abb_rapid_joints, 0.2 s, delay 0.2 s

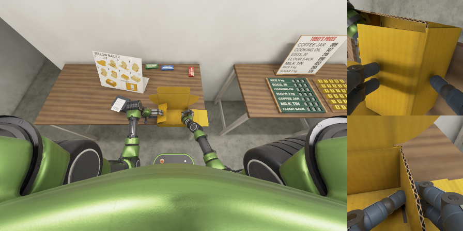R joints -15 -14 86 56 -21 44, 520 -121 28, 82 -17 -54, -14 -98 10, 0, tips 0 -6 141, 12 7 145, -12 8 143. L joints 3 -5 101 9 -90 -86, 456 118 91, 14 -75 -65, -1 65 -76, 65, tips 0 42 145, 12 -40 146, -12 -41 146. Torso joints 708. Base. Head 0 66. Camera 87 2 910, 41 0 -91, 0 -100 0
T_ROB_R: MoveAbsJ [-15.4,-14.4,86.1,56.3,-20.6,43.9], vmax, fine, tool0;
T_ROB_R: g_MoveTo 0.0;
T_ROB_R: Set_thumb [0.0,-5.8,140.5];
T_ROB_R: Set_index [11.5,6.9,145.3];
T_ROB_R: Set_middle [-11.5,8.0,143.4];
T_ROB_L: MoveAbsJ [2.9,-5.2,100.8,9.2,-90.4,-86.4], vmax, fine, tool0;
T_ROB_L: g_MoveTo 65.0;
T_ROB_L: Set_thumb [0.0,41.6,145.1];
T_ROB_L: Set_index [11.5,-40.4,145.9];
T_ROB_L: Set_middle [-11.5,-40.6,146.3];
Set_torso [707.6];
Set_base [0.0,0.0,0.0];
Set_head [0.0,66.0];

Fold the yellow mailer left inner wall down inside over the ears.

T_ROB_R: MoveAbsJ [-15.7,-14.0,83.6,61.6,-19.3,38.3], vmax, fine, tool0;
T_ROB_R: Set_thumb [0.0,12.8,129.9];
T_ROB_R: Set_index [11.5,-13.9,135.0];
T_ROB_R: Set_middle [-11.5,-7.2,136.1];
T_ROB_L: MoveAbsJ [-14.8,-3.3,99.9,-17.5,-95.0,-72.3], vmax, fine, tool0;
T_ROB_L: g_MoveTo 36.1;
T_ROB_L: Set_thumb [0.0,20.4,141.1];
T_ROB_L: Set_index [11.5,-25.3,144.5];
T_ROB_L: Set_middle [-11.5,-24.8,144.4];
Set_torso [706.3];
Set_base [0.0,-0.1,0.0];
